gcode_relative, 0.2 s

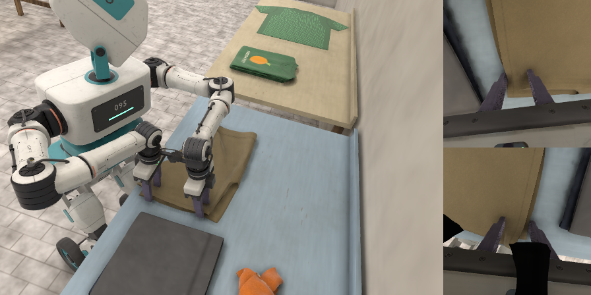R 338 -49 815, -2 7 -100, 34 -94 -7, 53. L 504 10 816, 11 11 -99, -34 94 7, 46. Base. Camera 864 -544 1668, -38 64 -66, 79 60 12

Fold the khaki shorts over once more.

T1 G91 G1 X-1.4 Y6.1 Z-0.3 A0.0 B0.0 C0.0 S44.3
T2 G91 G1 X-1.7 Y5.4 Z-0.3 A0.0 B0.0 C0.0 S37.2
